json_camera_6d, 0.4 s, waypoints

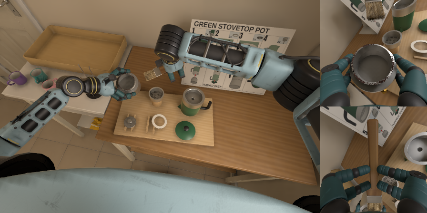R 46 -156 607, 10 0 100, 37 93 -4, 10, tips 19 -13 108, 19 13 108, -19 14 108, -19 -13 108. L -136 -94 654, 68 -13 72, 25 97 -6, 81, tips 19 48 131, 19 -50 131, -19 -53 131, -19 52 131. Base. Head 8 62. Camera 674, 0 -47 -88
{"right": {"position": [0.046, -0.156, 0.607], "rotation": [0.924, -0.371, -0.088, 0.369, 0.928, -0.040], "gripper": 0.010, "thumb": [0.019, -0.013, 0.108], "index": [0.019, 0.013, 0.108], "middle": [-0.019, 0.014, 0.108], "ring": [-0.019, -0.013, 0.108]}, "left": {"position": [-0.136, -0.094, 0.654], "rotation": [0.690, -0.222, -0.689, 0.250, 0.966, -0.061], "gripper": 0.081, "thumb": [0.019, 0.048, 0.131], "index": [0.019, -0.050, 0.131], "middle": [-0.019, -0.053, 0.131], "ring": [-0.019, 0.052, 0.131]}, "base": [0.000, 0.000, 0.000], "head": [0.140, 1.082]}

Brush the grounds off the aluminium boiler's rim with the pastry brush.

{"right": {"position": [0.031, -0.151, 0.605], "rotation": [0.924, -0.371, -0.088, 0.369, 0.929, -0.040], "gripper": 0.000, "thumb": [0.019, -0.006, 0.104], "index": [0.019, 0.004, 0.102], "middle": [-0.019, 0.004, 0.102], "ring": [-0.019, -0.005, 0.103]}, "left": {"position": [-0.136, -0.094, 0.653], "rotation": [0.693, -0.225, -0.685, 0.252, 0.966, -0.062], "gripper": 0.067, "thumb": [0.018, 0.034, 0.132], "index": [0.020, -0.025, 0.131], "middle": [-0.018, -0.026, 0.131], "ring": [-0.018, 0.026, 0.132]}, "base": [0.000, 0.000, 0.000], "head": [0.139, 1.075]}
